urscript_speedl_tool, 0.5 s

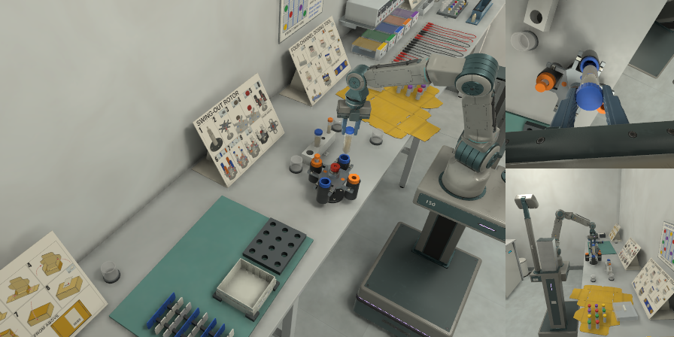R 343 1019 1266, -1 100 0, 100 1 -8, 32. Base. Camera 2083, -1 69 72, 100 1 0

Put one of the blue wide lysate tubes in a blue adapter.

speedl(in_tool([-0.002, -0.001, 0.034, 0.00, 0.00, 0.00]), a=5)
rq_move(188)
set_base([0.000, 0.000, 0.000])
